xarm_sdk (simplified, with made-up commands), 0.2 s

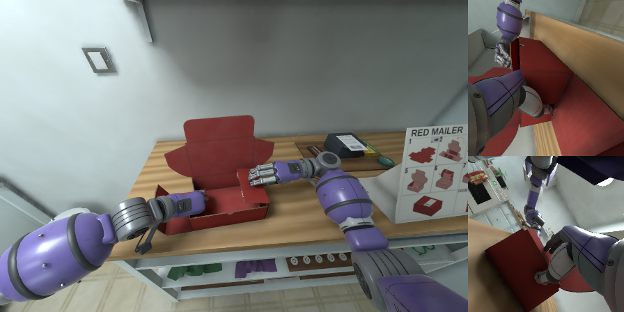R 494 -112 88, 22 77 -60, -39 63 67, 54, tips 16 14 124, 21 82 126, 4 85 125, -12 81 122. L 483 100 24, 72 3 -70, -6 100 -2, 0, tips 15 -39 124, 21 -54 125, 4 -53 125, -12 -51 121. Base. Head -4 40. Camera 160 -6 489, 76 -5 -64, -7 -100 0
right.set_servo_cartesian([493.7, -112.2, 87.9, 132.1, 26.0, -174.4])
right.set_gripper_position(479)
right.move_thumb(16.2, 14.3, 124.5)
right.move_index(20.9, 82.0, 125.6)
right.move_middle(4.1, 84.9, 125.2)
right.move_ring(-12.3, 80.9, 121.6)
left.set_servo_cartesian([482.5, 99.7, 24.2, -178.8, 45.8, -175.9])
left.set_gripper_position(0)
left.move_thumb(14.9, -39.4, 124.1)
left.move_index(20.5, -53.8, 125.5)
left.move_middle(4.2, -52.9, 125.4)
left.move_ring(-11.8, -51.4, 121.3)
base.move(0.0, 0.0, 0.0)
head.move(-4.1, 40.0)

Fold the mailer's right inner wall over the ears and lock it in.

right.set_servo_cartesian([494.3, -112.0, 87.0, 132.0, 25.9, -174.4])
right.set_gripper_position(406)
right.move_thumb(15.2, 19.3, 124.5)
right.move_index(20.9, 77.0, 125.6)
right.move_middle(4.1, 80.8, 125.2)
right.move_ring(-12.4, 77.7, 121.6)
left.set_servo_cartesian([482.9, 101.1, 17.8, -178.8, 46.9, -176.1])
left.move_thumb(14.3, -49.5, 121.4)
left.move_index(20.2, -47.1, 122.7)
left.move_middle(4.6, -51.0, 124.5)
left.move_ring(-12.4, -50.3, 121.1)
